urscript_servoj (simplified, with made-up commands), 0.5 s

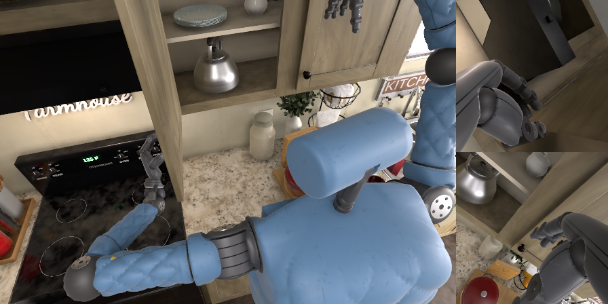R joints 149 18 -82 50 -82 115 -144, 397 -167 929, 0 0 -100, 100 -1 0, 96, tips 17 -13 122, 29 106 123, 6 107 125, -18 107 121. L joints 39 88 -64 119 88 64 70, 438 365 620, 41 -76 50, -65 -63 -43, 16, tips 17 -30 124, 25 -63 125, 6 -63 124, -14 -64 121. Torso joints 681. Camera -242 294 1176, 70 -14 -70, -25 -97 -5
right: servoj([2.6092, 0.3064, -1.4345, 0.8801, -1.4341, 2.0029, -2.5065])
right: rq_move(0)
right: set_thumb([0.017, -0.013, 0.122])
right: set_index([0.029, 0.106, 0.123])
right: set_middle([0.006, 0.107, 0.125])
right: set_ring([-0.018, 0.107, 0.121])
left: servoj([0.6788, 1.5279, -1.1254, 2.0773, 1.5401, 1.1195, 1.2259])
left: rq_move(213)
left: set_thumb([0.017, -0.030, 0.124])
left: set_index([0.025, -0.063, 0.125])
left: set_middle([0.006, -0.063, 0.124])
left: set_ring([-0.014, -0.064, 0.121])
set_torso([0.681])

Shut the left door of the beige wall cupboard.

right: servoj([2.6090, 0.3075, -1.4345, 0.8806, -1.4341, 2.0028, -2.5068])
left: servoj([0.6706, 1.4355, -1.1142, 2.2193, 1.6566, 1.1157, 0.9284])
left: rq_move(212)
left: set_thumb([0.017, -0.030, 0.123])
